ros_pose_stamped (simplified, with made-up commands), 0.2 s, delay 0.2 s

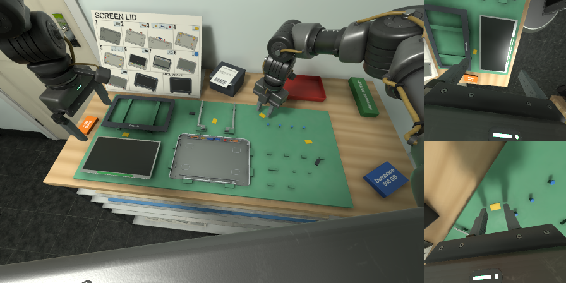R 603 -273 42, 0 0 -100, -78 -62 0, 36. L 477 249 234, 0 0 -100, -94 34 0, 110. Base. Head -7 58. Camera 119 -9 631, 53 -7 -85, -13 -99 0
right_pose: {position: {x: 0.6029, y: -0.2726, z: 0.0418}, orientation: {x: -0.900, y: 0.436, z: 0.001, w: 0.001}}
right_gripper: {position: 0.0360}
left_pose: {position: {x: 0.4767, y: 0.2494, z: 0.2340}, orientation: {x: 0.573, y: -0.819, z: 0.000, w: 0.002}}
left_gripper: {position: 0.1100}
base: {forward: 0.0000, left: 0.0000, turn_left: 0.000}
head: {pan: -0.126, tilt: 1.007}

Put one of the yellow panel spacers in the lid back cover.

right_pose: {position: {x: 0.6026, y: -0.2726, z: 0.0248}, orientation: {x: -0.900, y: 0.436, z: 0.001, w: 0.001}}
left_pose: {position: {x: 0.4767, y: 0.2493, z: 0.2338}, orientation: {x: 0.573, y: -0.819, z: 0.000, w: 0.002}}
head: {pan: -0.123, tilt: 1.007}
